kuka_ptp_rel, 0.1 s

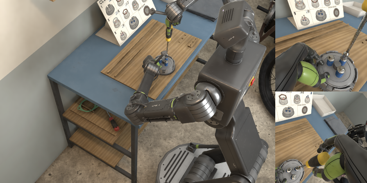R joints 122 41 -118 121 83 -101 139, 426 -243 274, 1 0 -100, 40 -92 0, 38, tips 14 19 125, 24 74 126, 6 71 125, -9 40 60, -22 40 54. L joints 52 11 -84 85 -147 35 -101, 442 -182 57, -21 -61 -76, -94 33 0, 11, tips 18 -28 124, 17 -64 125, 7 -44 73, -10 -41 65, -21 -39 59. Torso joints 465. Base. Camera -167 980 1434, 34 -53 -78, -84 -55 1

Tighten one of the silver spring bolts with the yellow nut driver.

R: PTP_REL {A1 1.20, A2 4.45, A3 -0.89, A4 3.22, A5 -4.83, A6 5.61, A7 -11.05}
R: GRIP(49.4)
R: SET_thumb({thumb_x 0.1, thumb_y 1.7, thumb_z 0.0})
R: SET_ring({ring_x -0.5, ring_y 0.0, ring_z 1.1})
L: PTP_REL {A1 0.01, A2 -0.03, A3 -0.02, A4 -0.11, A5 0.06, A6 -0.07, A7 -0.05}
L: GRIP(13.0)
